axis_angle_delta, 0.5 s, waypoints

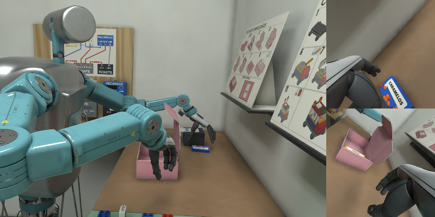R 448 -240 137, 10 14 -98, 56 81 18, 36, tips 15 21 125, 21 72 126, 4 72 126. L 693 297 59, 0 0 -100, -97 25 0, 96, tips 15 12 123, 22 -106 124, 4 -107 126. Base. Camera 371 -929 450, 10 98 -19, 100 -9 4

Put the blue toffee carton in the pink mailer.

right position: 0.0 0.0 0.0; rotation: -0.41 0.52 0.75 0.5; gripper: 3.5; thumb: 0.0 0.0 0.0; index: 0.0 0.0 0.0; middle: 0.0 0.0 0.0
left position: 0.1 0.0 -4.4; rotation: 0.11 -0.87 0.47 0.1; gripper: 9.6; thumb: 0.0 0.0 0.0; index: 0.0 0.0 0.0; middle: 0.0 0.0 0.0
base: 0.0 -0.1 0.0
